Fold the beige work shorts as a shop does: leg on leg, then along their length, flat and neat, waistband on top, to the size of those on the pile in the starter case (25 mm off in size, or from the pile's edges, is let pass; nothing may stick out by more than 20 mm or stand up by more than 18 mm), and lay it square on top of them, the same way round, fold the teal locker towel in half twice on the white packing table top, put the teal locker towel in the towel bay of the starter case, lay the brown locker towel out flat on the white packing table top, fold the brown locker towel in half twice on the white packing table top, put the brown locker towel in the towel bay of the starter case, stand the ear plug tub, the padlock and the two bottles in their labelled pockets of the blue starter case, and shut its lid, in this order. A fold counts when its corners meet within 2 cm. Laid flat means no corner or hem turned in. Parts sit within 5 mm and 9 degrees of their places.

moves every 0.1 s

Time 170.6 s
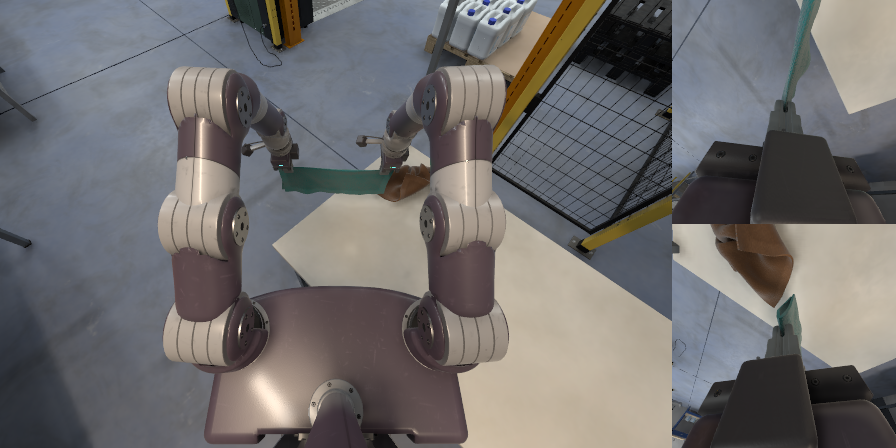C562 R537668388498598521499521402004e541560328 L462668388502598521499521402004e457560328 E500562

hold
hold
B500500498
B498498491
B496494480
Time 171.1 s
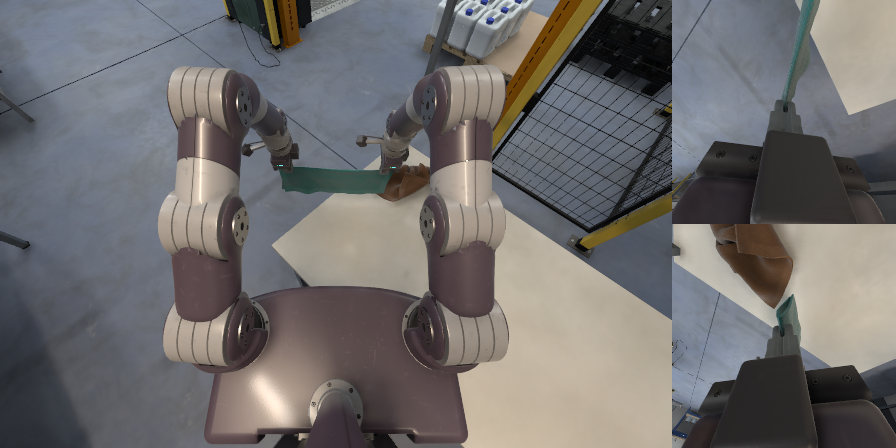C562 R537668387499598521499521402004e542560328 L462669388502598521500521402004e457560328 E500562

B493491469
B490488458
B488485449
B487482441
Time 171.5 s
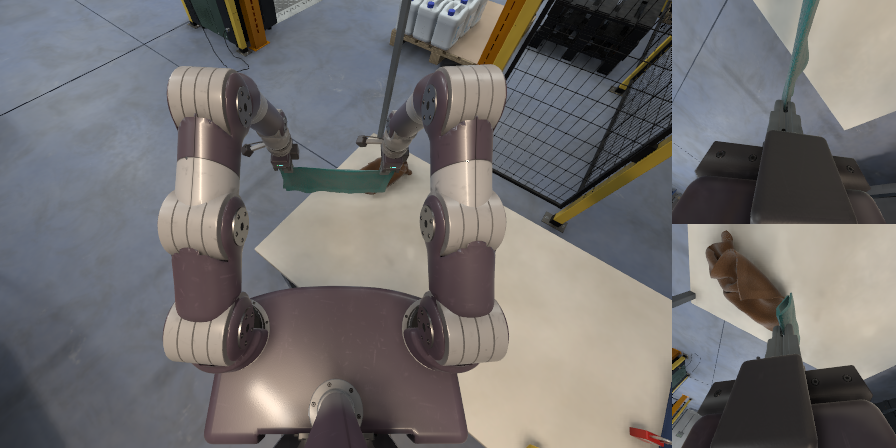C562 R537668387498598521499521402004e542560328 L462668388502598521500521402004e457560328 E500562

B485481434
L500500499 B483480428
B483479425
B482478422
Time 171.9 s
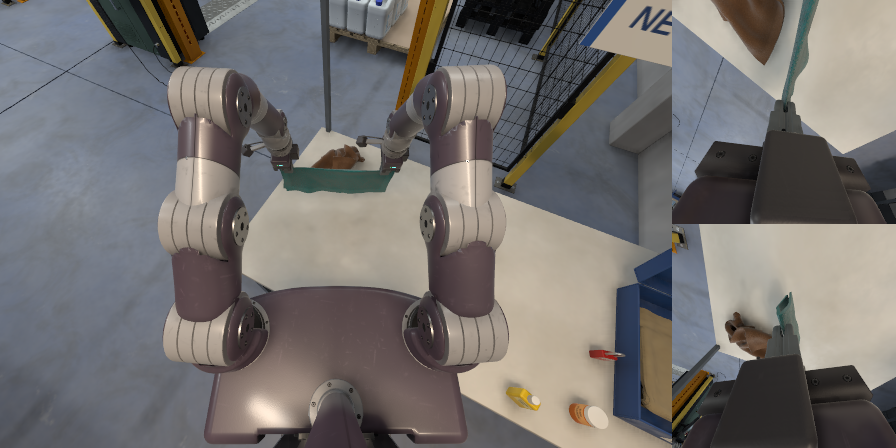C562 R537668387498598521499521402004e541560328 L462669388502598521500521402004e457560328 E500562

B482478422
B482478423
B483479427
B484480432
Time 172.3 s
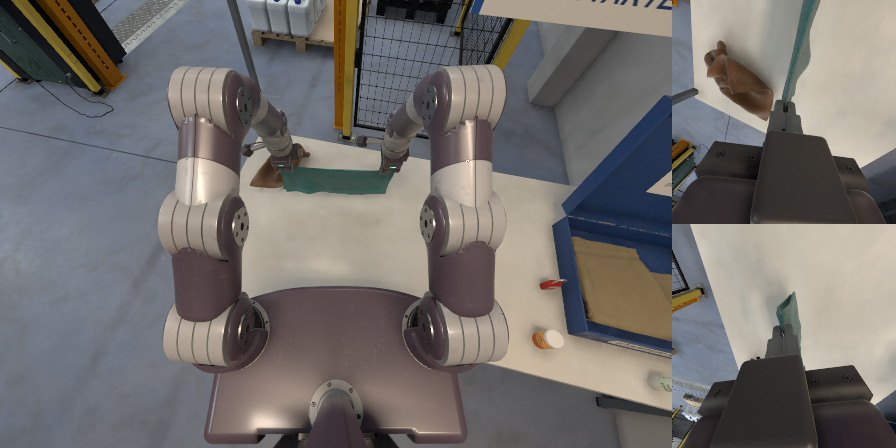C562 R537668387498598521499521402004e541560328 L461668388501598521500521402004e456560328 E500562

B486482437
B488485445
B490487454
B492489464
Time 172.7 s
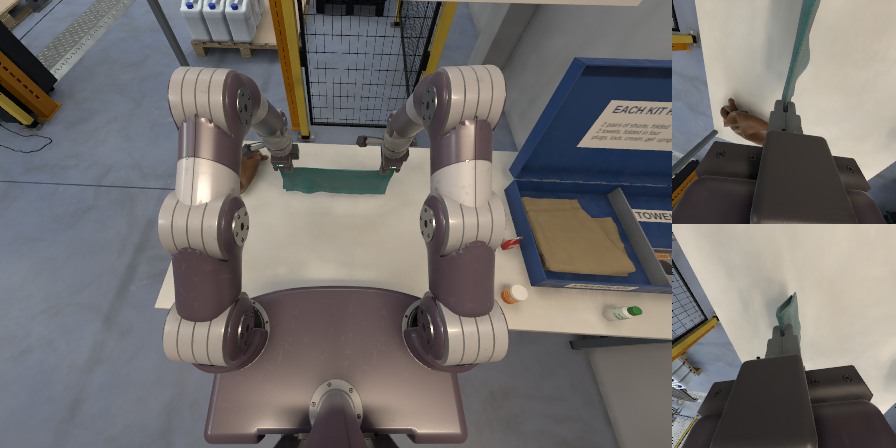C562 R537668388498598521499521402004e541560329 L461668388501598521500521402004e456561329 E500562

R499499499 B494493475
B497496486
hold
hold
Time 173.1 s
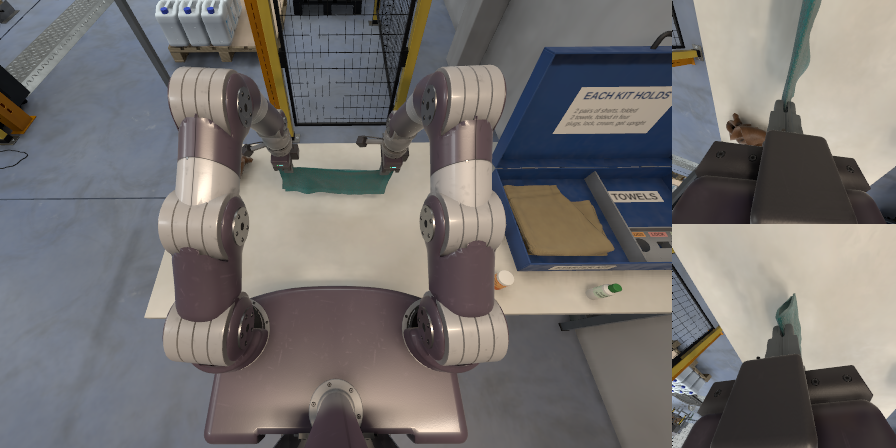C562 R537668388498598521499521402004e541560329 L461668388501598521500521402004e456561329 E500562

hold
hold
hold
R501499498500500500500
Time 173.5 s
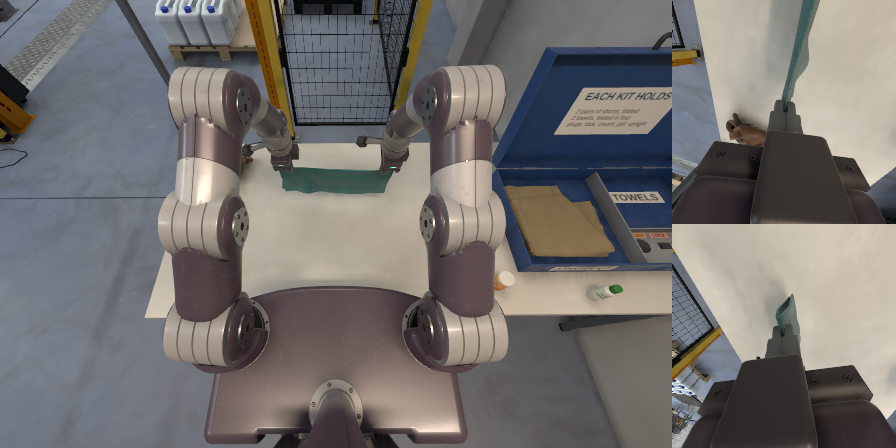C562 R537668388498598521499521402004e541560328 L462669388502598521500521402004e457560328 E500562

R500499499 L500499499
hold
hold
hold
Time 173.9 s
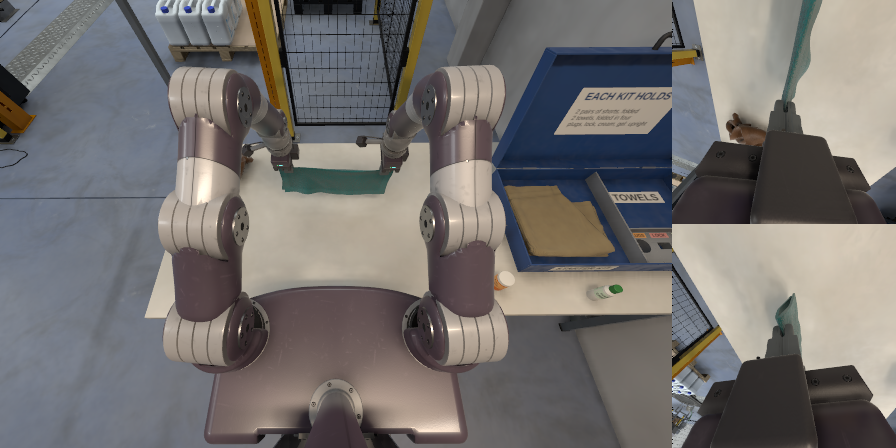C562 R537668388498598521500521402004e541560328 L462669388502598521500521402004e457561328 E500562

hold
hold
hold
hold
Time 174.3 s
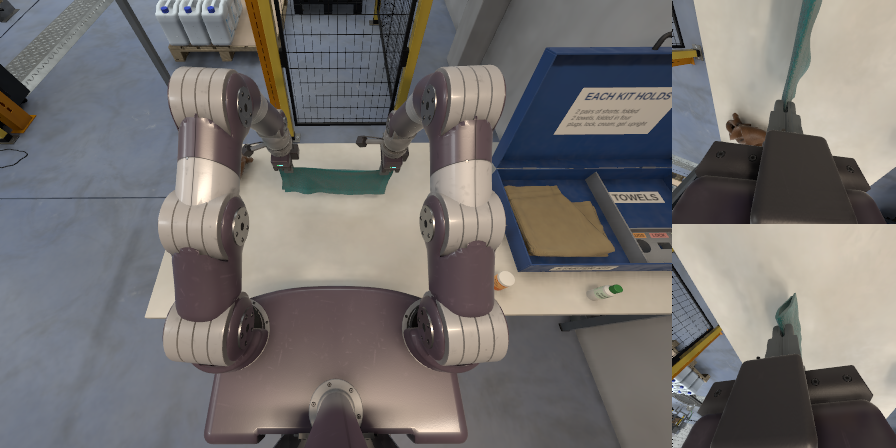C562 R537668388498598521500521402004e541560328 L462669388502598521500521402004e457561329 E500562

hold
hold
hold
R501504499501500500500 L500504499501500500500
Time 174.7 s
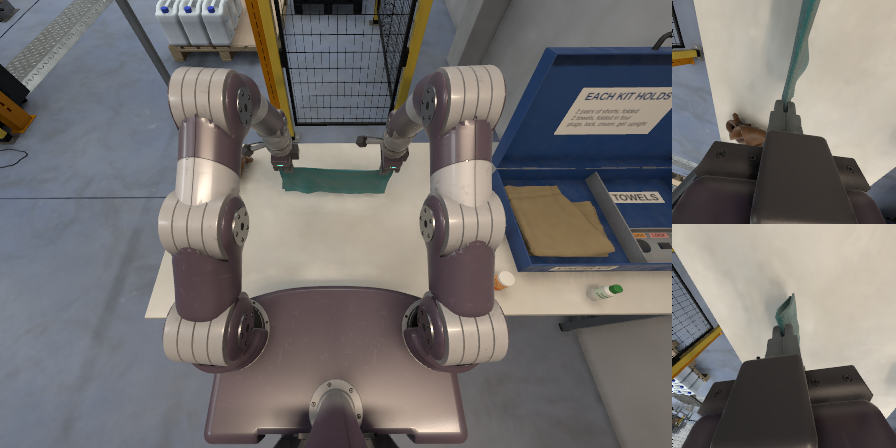C562 R537668388498598521500521402004e541560328 L462669388502598521500521402004e457561329 E500562

R501510500502501500500 L500510500502500500500
R501514500503501500500 L499514500503500500500
R500515501503500500500 L499515500503501500500
R500515500503500500500 L499516499503501500500
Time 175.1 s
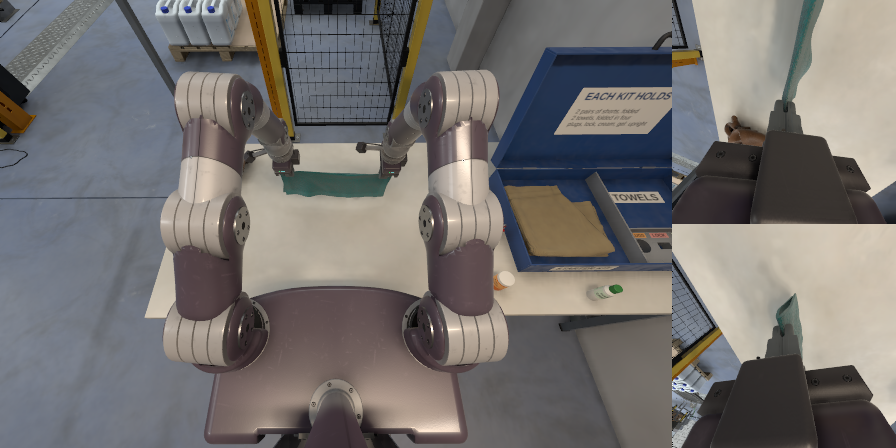C562 R537674388498597524500524403004e541564331 L462674389502597524500524403004e457564331 E500562

R501516499504501500500 L499516499504500500500
R501516496505501500500 L499516497504500500500
R500516493505500500500 L500516494504500500500
R500515488505500501500 L500516488505500500500
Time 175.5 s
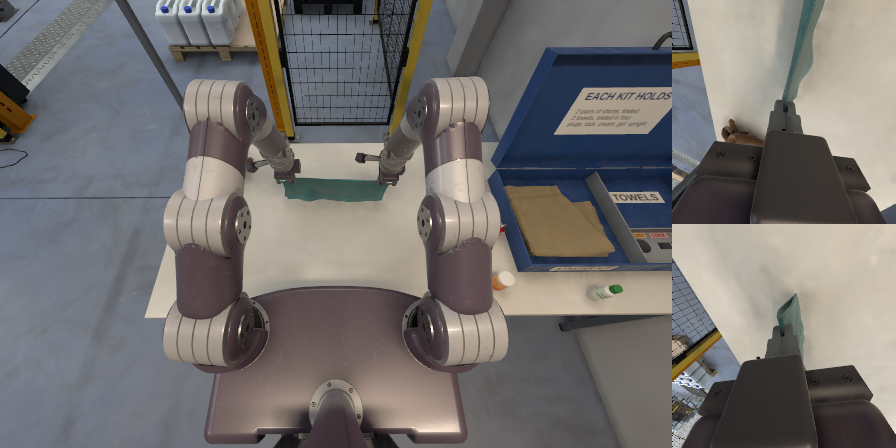C562 R537681387498596529500529404004e541567333 L462682387502596529500529404004e457568333 E500562

R501515482505500501500 L500516483506501499500
R501515479505500500500 L500515479506501499500
R501515477505500501500e499503502 L499515477505500500500e500508497
R501516477506501501500e500510505 L499516477506500500500
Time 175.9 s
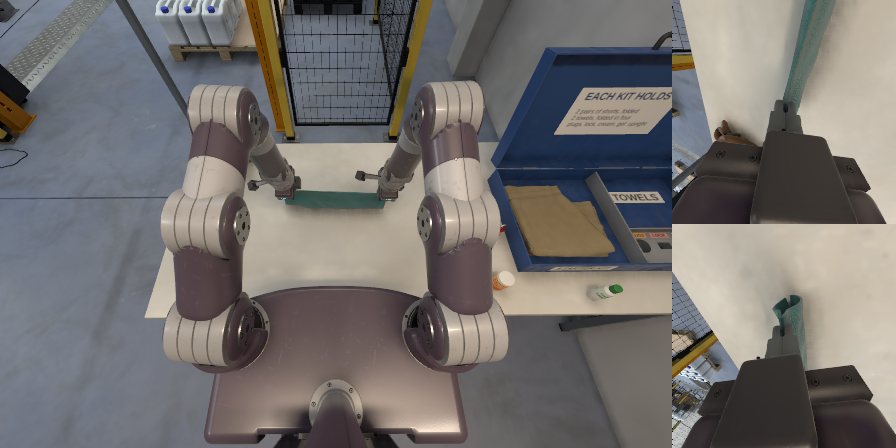C562 R537688379497593536500536407004e541569334 L462689379503593536500536407004e458570332 E500562

R500517479506501501500e499513506 L500517479506500500500
R500517480506500501500e499516505 L500517480506500499500e502508503
R500517480507500501500 L499517480506500499500
R501516478507500500500 L499517479507500499500
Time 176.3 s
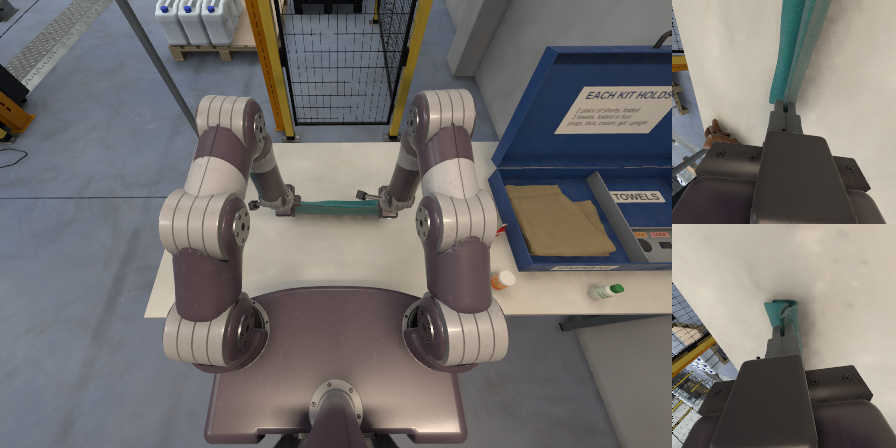C562 R537695370496590544498544410004e540575336 L462696370504590544501544410004e458575333 E500562

R501515478506500500500 L500516479507500500500
R500515479506500501500 L500516478506500500500
R500515479507500501500 L500515479506500499500
R500514480507500501500 L500515479506500499500
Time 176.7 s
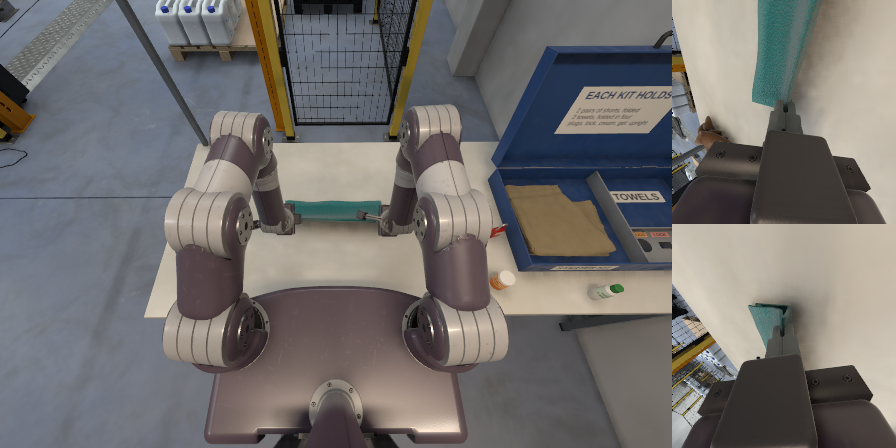C562 R537702361495585552498552415004e539585339 L462703362505585552501552414004e459584335 E500562

R500514479506500501500 L499514479507500499500
R500511480506500501500 L499511480507500499500
R501509480506500500500 L500509480506500499500
R501507481505500500500 L500507481504500500500
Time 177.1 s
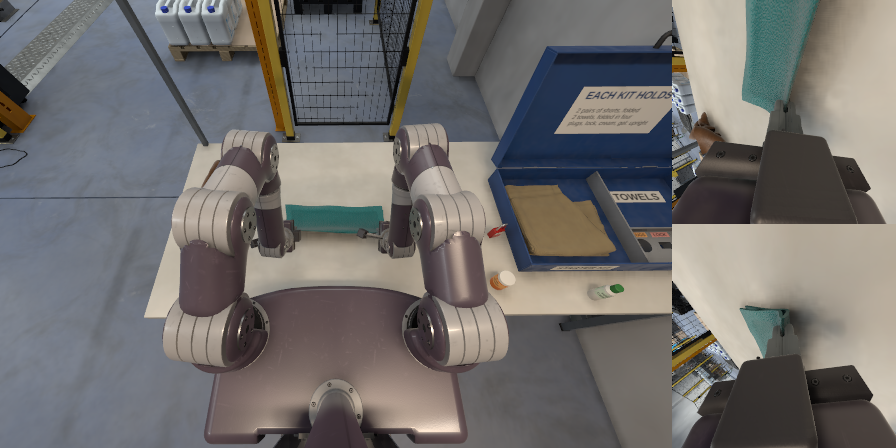C562 R537708353494581559498559419004e539596341 L461708353507580559502559419004e460595336 E500562

R500505482504500501500 L500506482503500500500
R500504483503500501500 L500504483503500499500
R500503484503500501500 L500503484503500499500
R500502485 L500503485503500500500
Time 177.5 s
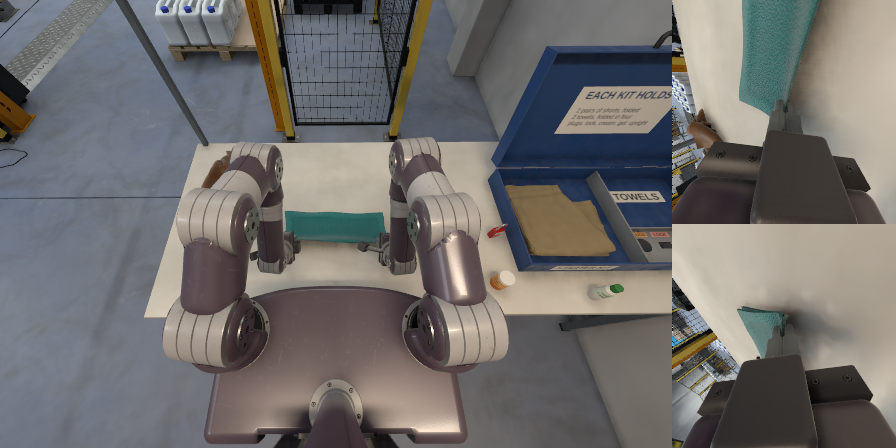C562 R537710346493578563497563422004e538604341 L461711346507578562502562422004e461601335 E500562

R501501488502500500500 L500501488
R501500493 L499500492501500500500
hold
hold
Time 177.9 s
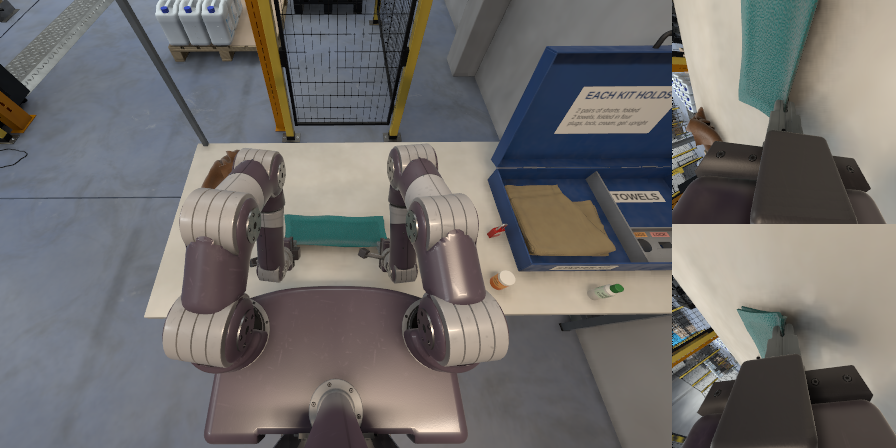C562 R537710342493577564497564423004e538607340 L461711343508577563502564423004e461604335 E500562

hold
R500499499500500500513 L500499499501500500513
hold
R500498498 L500498498e499498497
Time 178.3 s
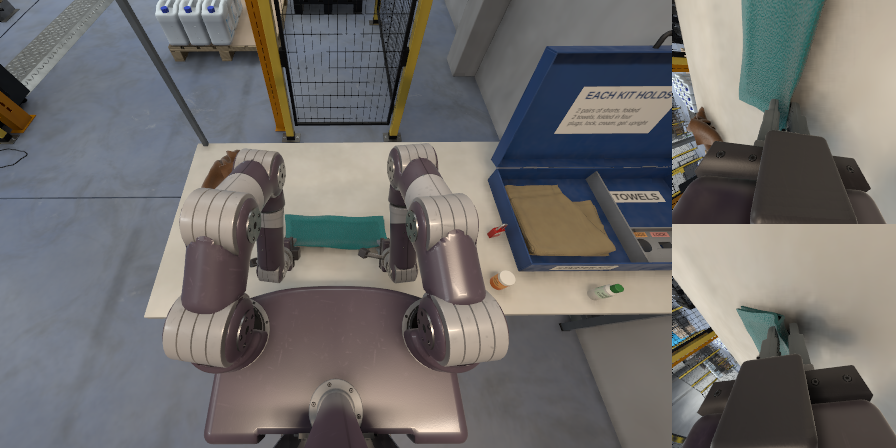C562 R537710342493577564497564423017e538607340 L461711343508577564502564423017e461604335 E500562

R500498496 L500498496e500497497
R500496490 L500496491e502499497
R500493484501500500503 L500493485500500500503
R500488481 L500489481
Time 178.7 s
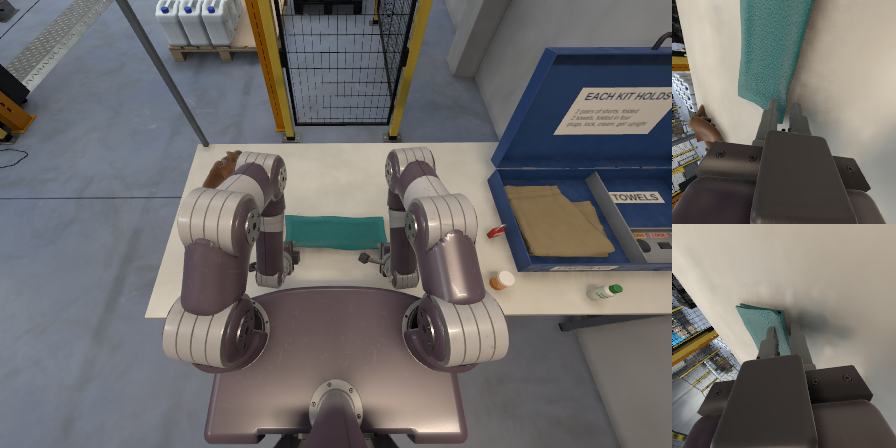C562 R537709337493576564497564423020e537609340 L461710338508577564502564423020e462604333 E500562

R500486481 L501487480
R500491488 L501490487
R500497496
hold
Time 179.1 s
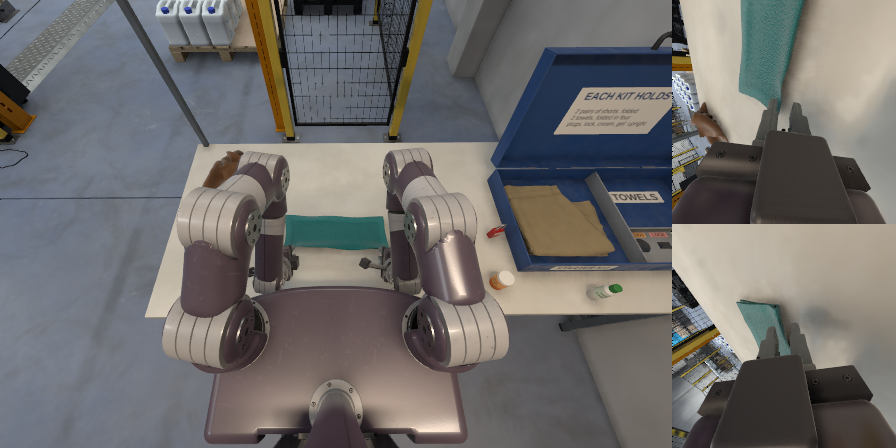C562 R537706334493576564497564423020e536609339 L461706334508577564502564423020e463603332 E500562

hold
hold
hold
hold
R501500498 L501499499
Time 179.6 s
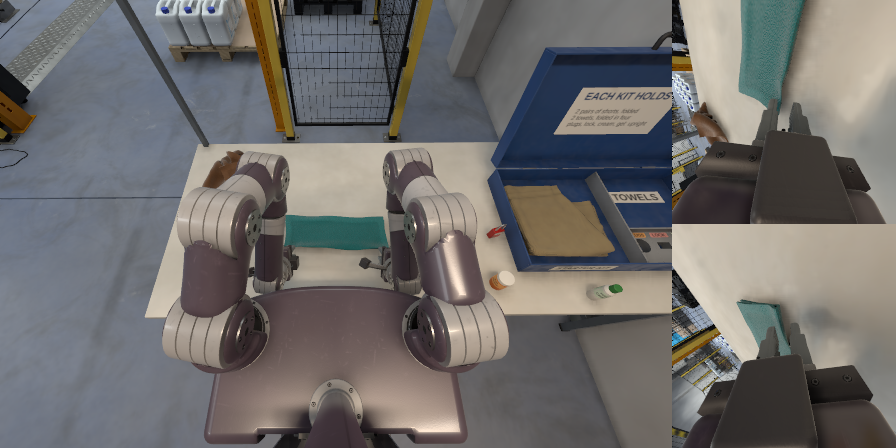C562 R537706333493576564497564423020e536609339 L461706334508577564502564423020e464603332 E500562

hold
hold
hold
R498496500498498499500 L498497498499499500500
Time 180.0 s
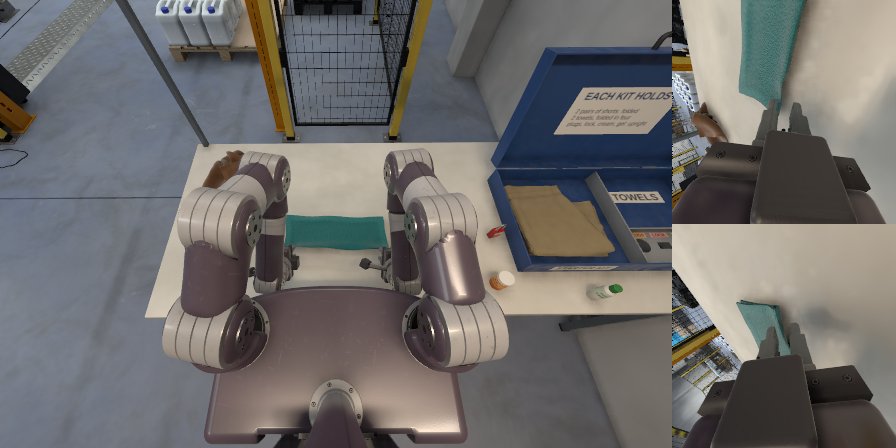C562 R537706333493577564498564423020e536609339 L461706334507577564502564423020e464603332 E500562

R496493500497496498503 L496494498498498499503
R496492500497495497500 L495491499498498499500
R495491501497494496503 L494491499498498500500
R494490501496493496500 L494490498498498500500
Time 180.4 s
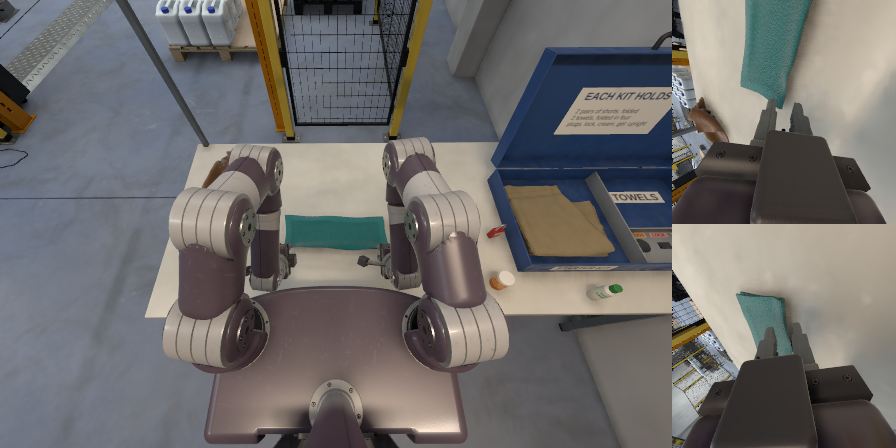C562 R535702334492580559507560420024e535602339 L459703333506579561505561421023e461598332 E500562

R494490501496492496503 L494489498498497500500
R494490501496491496500 L494489499497497500500
R493490502495491496500e497471493 L494489499496497500503
R492490502495491495500e494468490 L493488498496497499500
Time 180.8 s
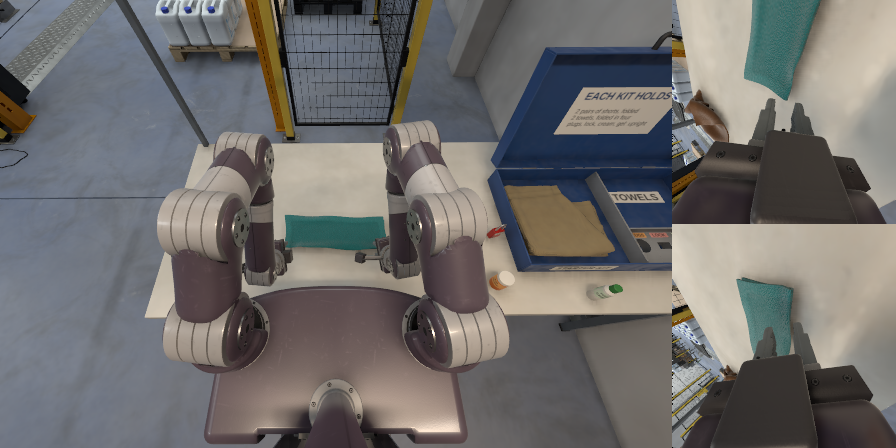C562 R533699335490584553520554418027e533591338 L457699333504581558508558419025e458591332 E500562

R491491502494490495505 L492487498497496499500
R491492503494490495500 L492487499497496500500
R491493503494490494500 L493487499496496500504
R490495504494489494500 L493487499496497500500
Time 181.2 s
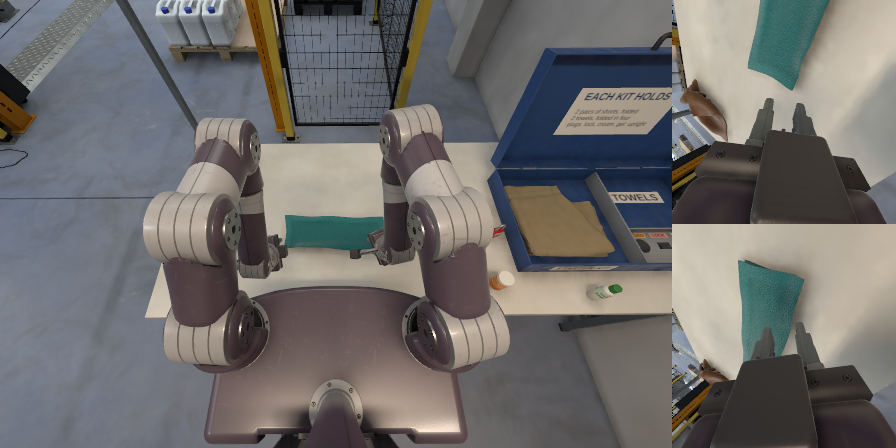C562 R528696337490590543539543419032e529580334 L453693333501585553514552416030e454582331 E500562

R489497504494488495504 L493487499496496500500
R489499504495488495500 L493487499496496499500
R488499505496487496500 L493486500496496499503
R487499507496486496500 L493486500496495499500
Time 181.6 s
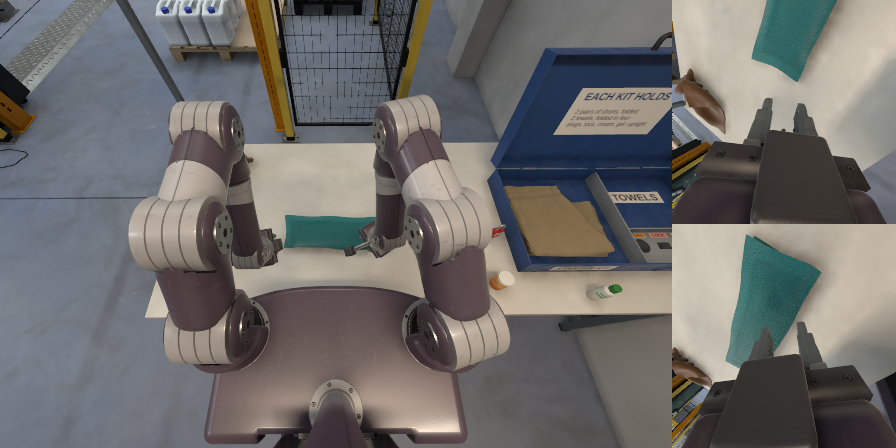C562 R523695339489593534557534425036e526574332 L450687333499588548520547414033e451572328 E500562

R487500507496486496504 L493487499496495499500
R486501507496486496500 L493487499496496499500
R485502507496486495500 L494487500496496499503e494477485
R485502508496487495500 L494487500496496499500e496478483
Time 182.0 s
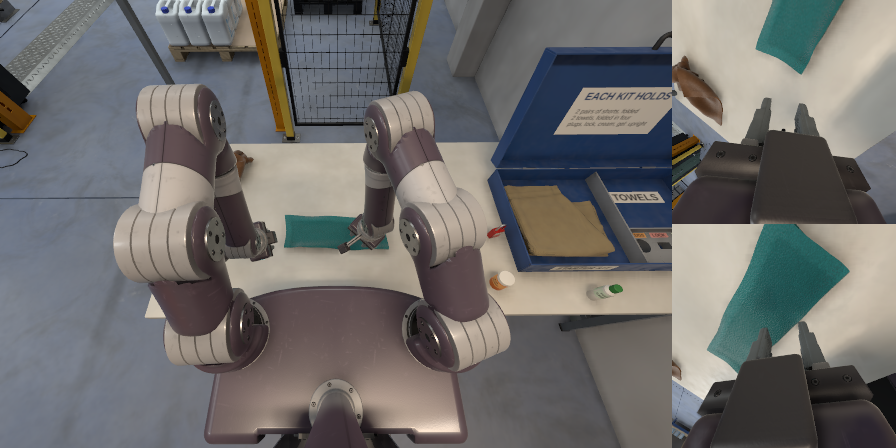C562 R516696343490596526574525438040e522571330 L447681333498591542527541413036e448562322 E500562

R486501509496487496503 L494487500496495499500e496479484
R486501509496486496500 L494487500496495499500e496481485
R486502508496486496500 L494488500496496499503
R487503508496487496500 L495488501496496499500
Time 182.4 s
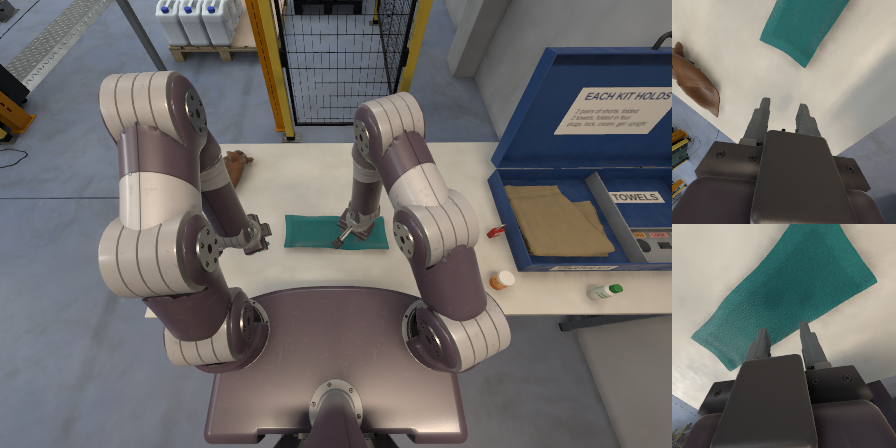C562 R510697347491598518587516453043e519571329 L444676333497593536533535413039e446554316 E500562

R488503508497488496504 L495489501496496499500
R489503507497488497500 L495489500496496499500
R489503507497488497500 L496489500496496499503
R491504506497488496500 L496489500496496499500
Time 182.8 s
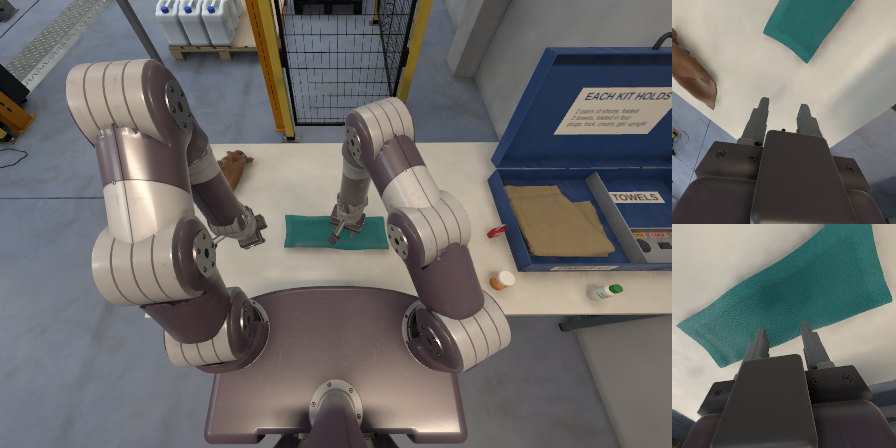C562 R505699351494599511595509469047e516574329 L442671334496595530539529413042e446548311 E500562

R492503505497488497500 L496490500497496499500
R492505504497489498500 L497491500497497499500
R493506504497490498500 L497492501497497499500
R494507503497490498500 L497493501497497499500
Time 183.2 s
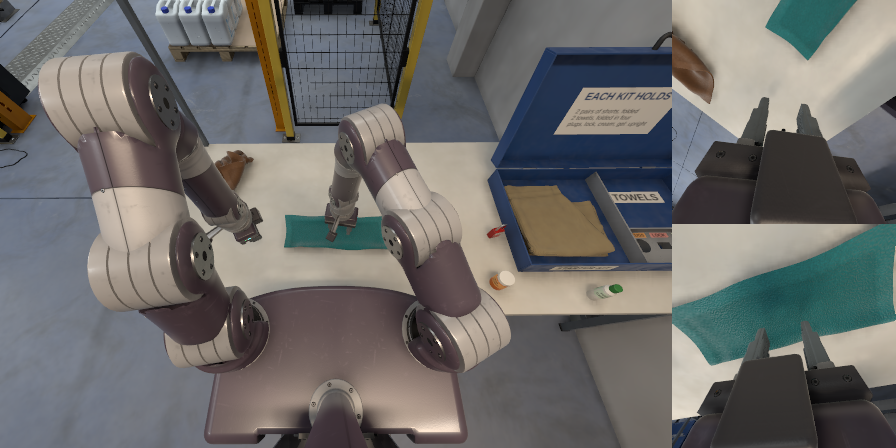C562 R502701353498600506599503485047e513577330 L441668335497597526544525414042e445544307 E500562

R495508503497491499500 L498492501497497500503
R496508503498492499500 L498493500497497500500
R497508503498492499500 L499494500498497499500
R497507502498493499500 L499495500499498499500
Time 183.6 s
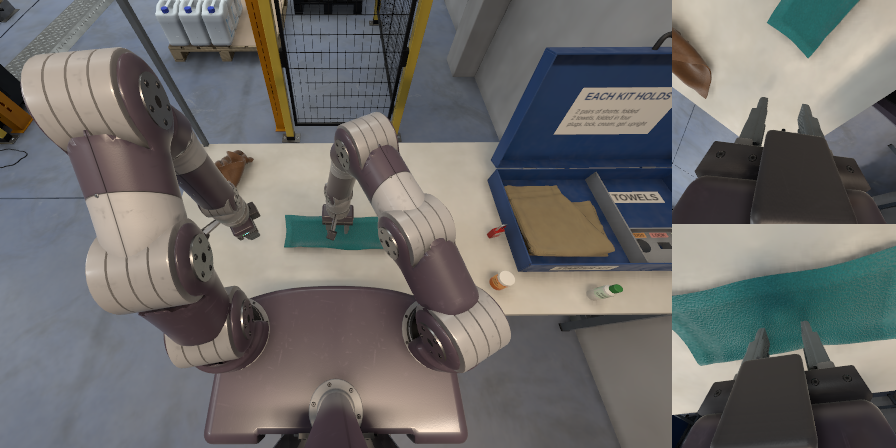C562 R500705354499600502600501497047e511582331 L440666335496597522548521415045e445542305 E500562

R497505502499494499500 L499495500499498500500
R499503501 L499497500499499500500
hold
R501499499500500500500 L501499499
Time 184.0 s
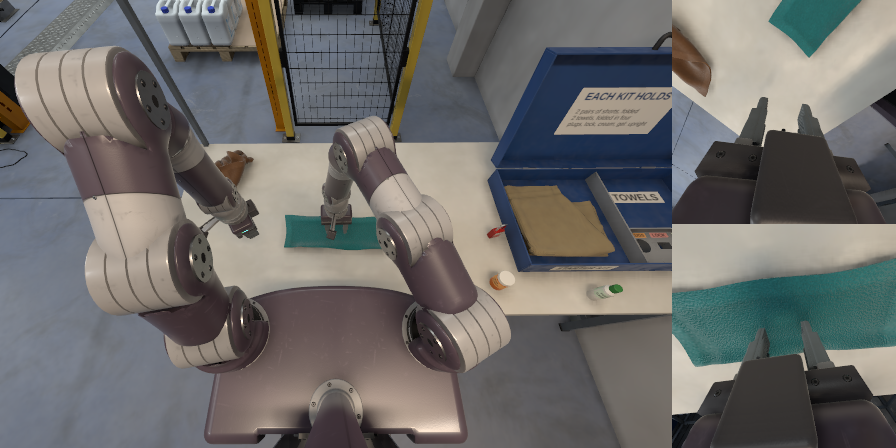C562 R499707355500600500600500502047e511585332 L439665335496598521549520415045e445541304 E500562

hold
hold
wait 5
R501503500
R501506500
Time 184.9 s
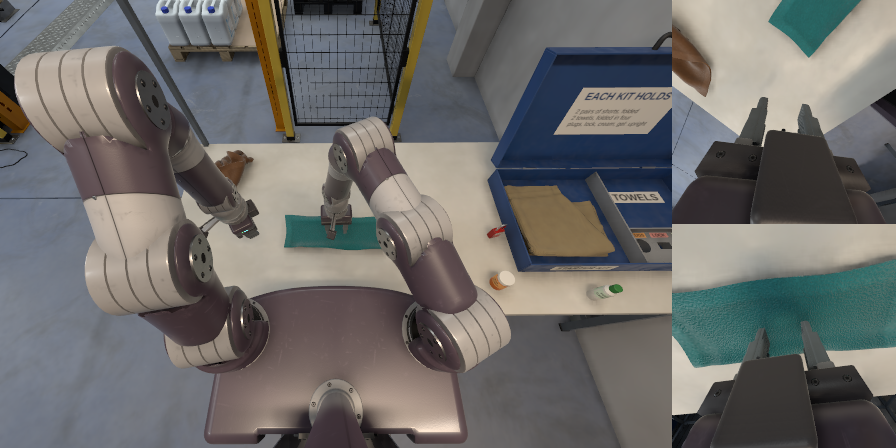C562 R499708355500600500600500502047e511585332 L439665335496598521549520415045e445541304 E500562

R501508500
R500509501
R500510501
R500510500
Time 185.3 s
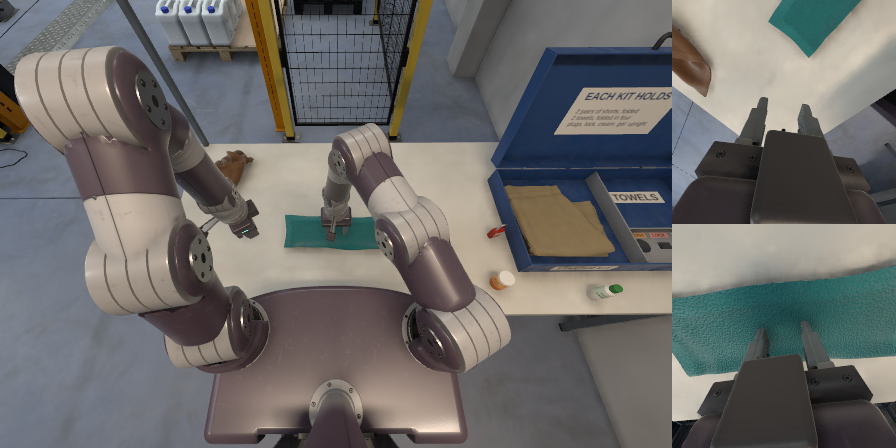C562 R499712356500600500600500502047e510589333 L439665335496598521549520415045e445541304 E500562

R500508500
R500507500
hold
hold
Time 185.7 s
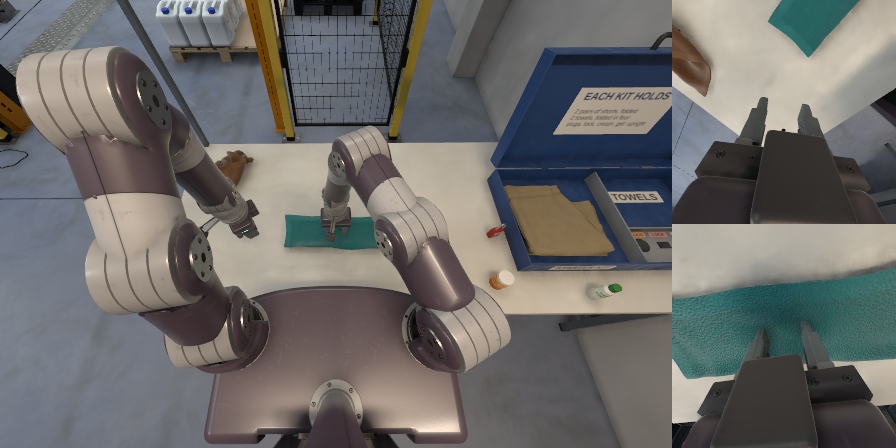C562 R499713357500600500600500502047e510591334 L439665336496598521549520415045e444541305 E500562

hold
R501506500500500500494
hold
hold
hold
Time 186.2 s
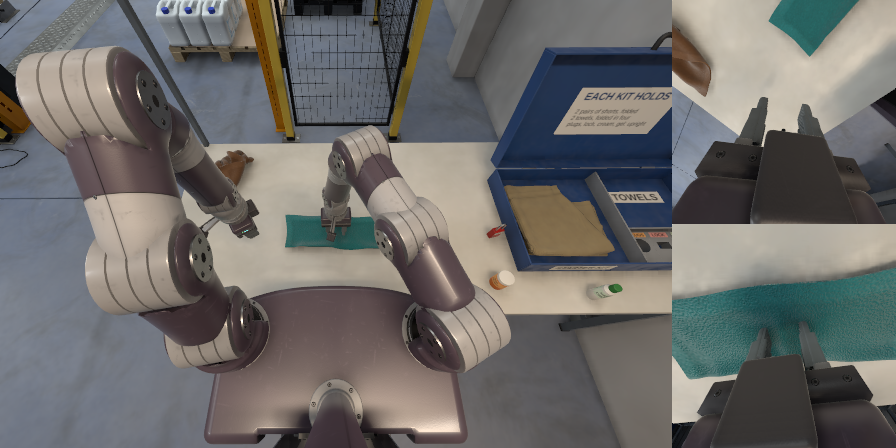C562 R499713357500600500600500502042e510591334 L439665336496598521549520415045e445541305 E500562

R501506499500500500495
hold
R501506499500500500494
hold
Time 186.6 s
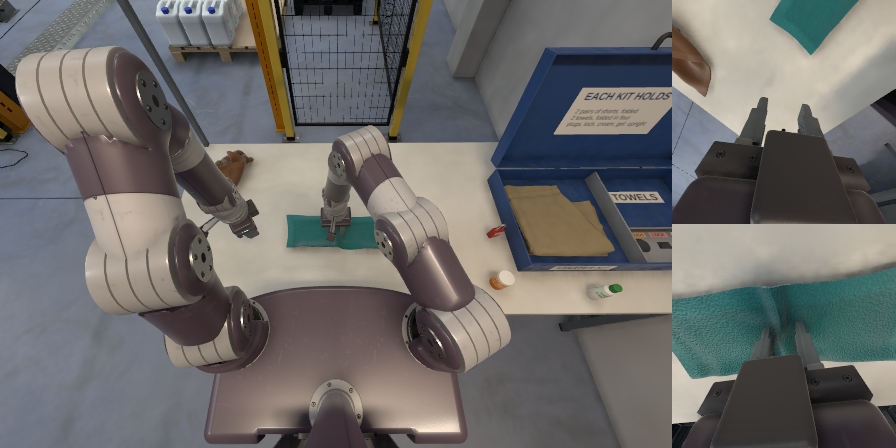C562 R499713357500600501600500502032e510591334 L439665336496598521549520415045e445541305 E500562

R501506499500500500494
hold
R501506498500500500494
hold
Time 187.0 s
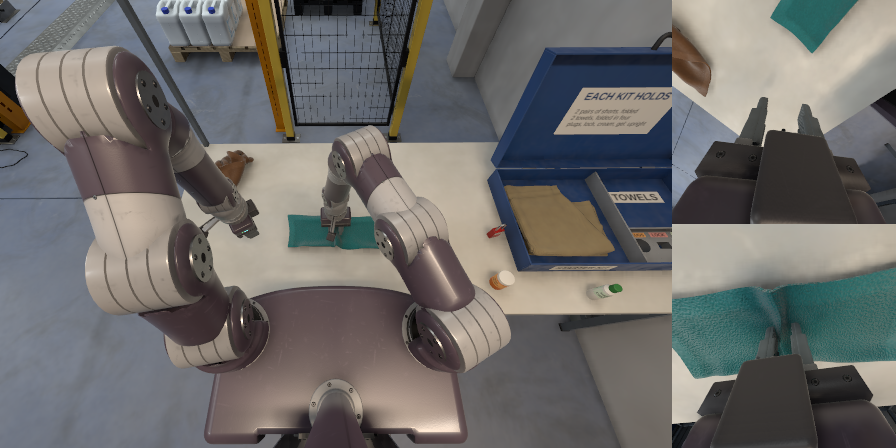C562 R498713357500600501600500502022e510591334 L439665336496598521549520415045e445541305 E500562

R502506498499500500494
hold
R501506498500500500493
hold
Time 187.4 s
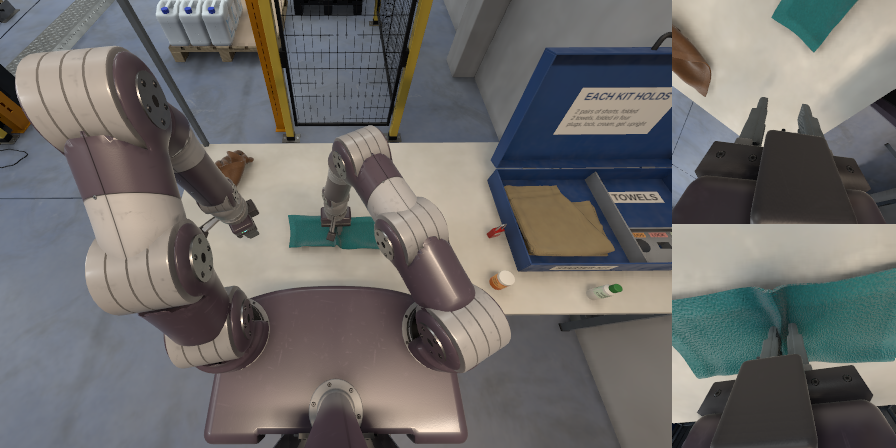C562 R498713357500600501600500502014e510591334 L439665336496598521549520415045e445541305 E500562

R502506498500500500493
hold
R502507498499500500495
R502507498499500500495
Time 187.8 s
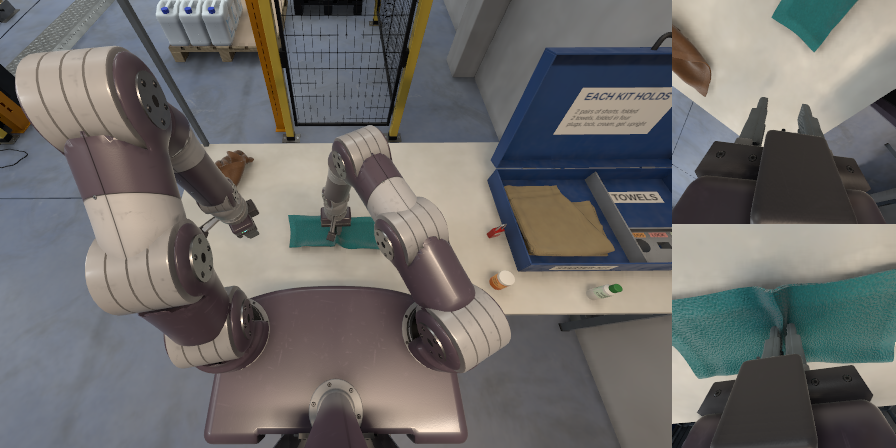C562 R499713357500600501600500502010e511591334 L439665336497598521549520415045e445541305 E500562

R502506498500500500495
hold
hold
hold
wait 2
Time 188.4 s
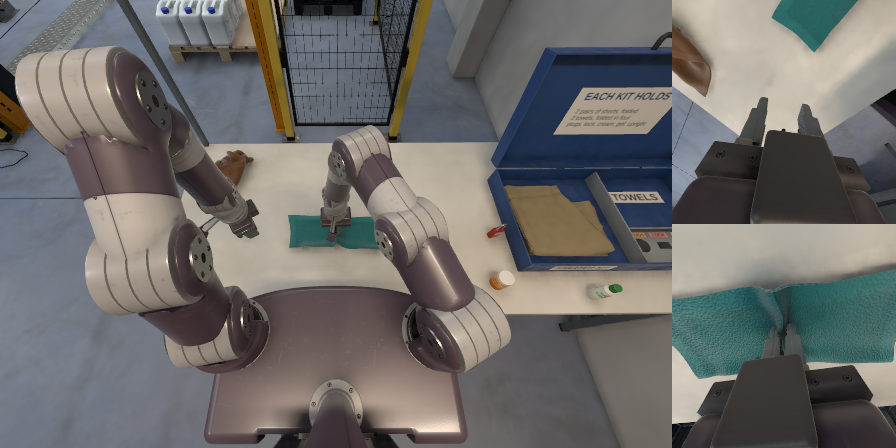C562 R499713357500600501600500503010e510591334 L439665336496598521549520415045e445541305 E500562

R502498498
R502488498
R501479498
R501473498
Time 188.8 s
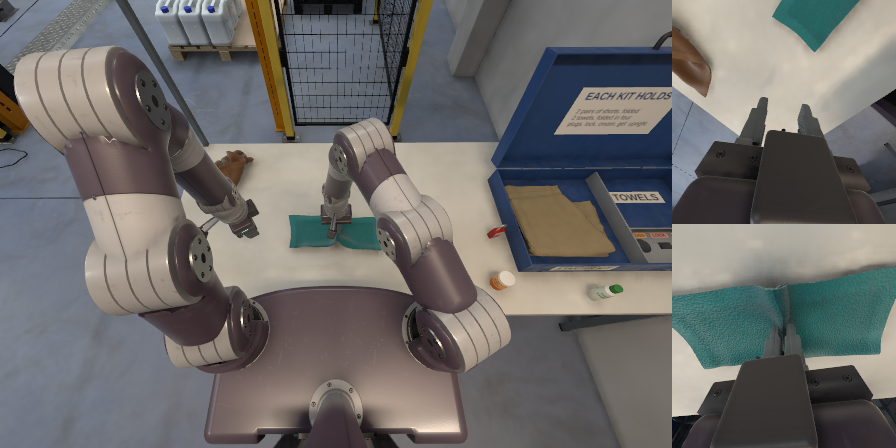C562 R499706356500600501600500502009e511586332 L439665335496598521549520415045e445541304 E500562

R501469498
R501466499500501500500
R501462500500503500500
R501458500500504500500
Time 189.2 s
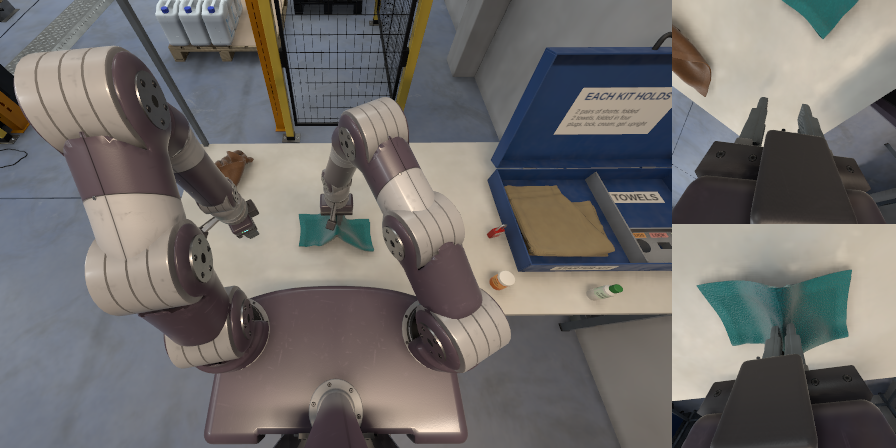C562 R499691356499600501600501500009e513573328 L439665335496598521549520415045e445541304 E500562

R501455500501504500500
R502456501501505501500
R503465501501507501500
R504475502501509501500
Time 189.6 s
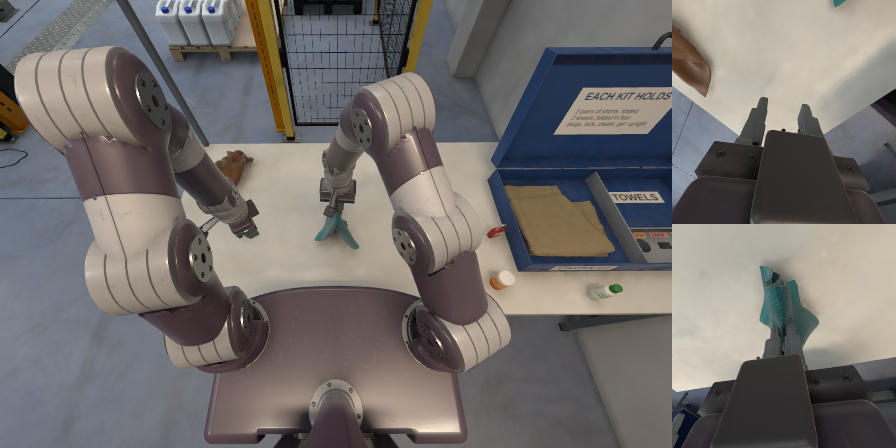C562 R500674357498600504600502491009e517559321 L439665335496598521549520415045e445541304 E500562

R506482504502513501500
R509486505502516502500
R513489507502517502500
R516490509502517502500
